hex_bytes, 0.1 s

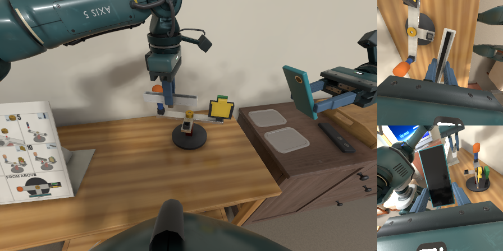R 274 188 289, -94 29 -18, -15 14 98, 58. L -50 219 345, -1 100 -1, -16 -1 -99, 18. Base. Head -6 43. Camera 488, 0 68 73, 100 0 0

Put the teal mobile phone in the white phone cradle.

7EE81C82680481E99B9128687728DF8177FD81DFFA800800800800800
